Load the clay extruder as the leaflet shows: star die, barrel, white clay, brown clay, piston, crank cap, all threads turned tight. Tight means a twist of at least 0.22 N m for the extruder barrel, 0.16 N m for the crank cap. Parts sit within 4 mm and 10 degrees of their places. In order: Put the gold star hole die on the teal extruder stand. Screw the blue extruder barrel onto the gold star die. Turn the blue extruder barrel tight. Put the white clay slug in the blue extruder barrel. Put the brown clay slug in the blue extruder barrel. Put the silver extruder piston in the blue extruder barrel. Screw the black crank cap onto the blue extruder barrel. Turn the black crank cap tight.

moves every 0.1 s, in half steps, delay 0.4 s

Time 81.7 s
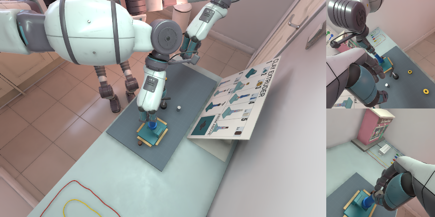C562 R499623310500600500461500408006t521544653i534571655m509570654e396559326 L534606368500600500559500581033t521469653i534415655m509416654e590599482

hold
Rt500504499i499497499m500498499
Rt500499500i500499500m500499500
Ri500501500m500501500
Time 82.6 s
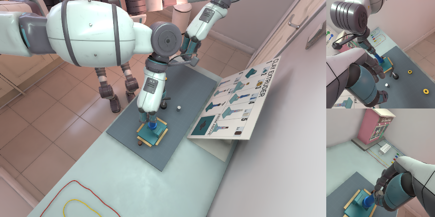C562 R499624310500600500461500408009t521542653i534572655m509571654e396560326 L534606368500600500559500581033t521469653i534415655m509416654e590599482

Rt500498500
hold
hold
hold
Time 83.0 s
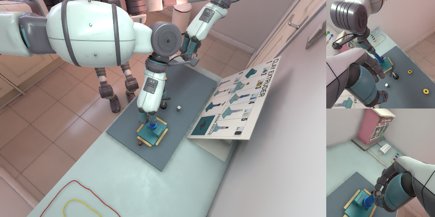C562 R499624310500600500461500408015t521540653i534575655m509575654e396560326 L534606368500600500559500581033t521469653i534415655m509416654e590599482

R496478496500492500500t500497500i499503500m500504500
R489458488500480500500t500494500i499506500m500507500
R471456469500462500500
R452478452500448500500
R444510443500440500500
R448538447500436500500e381546475
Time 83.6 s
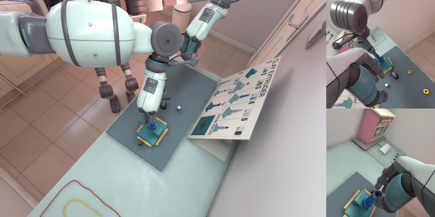C562 R499623310500600500463500407019t521538653i534577655m509577654e395560326 L534607368500600500559500581033t521469653i534415655m509416654e590599482

R463566463501436499500e396556477
R478578479501438499500
R489588491500438497500
R493590493500436497500
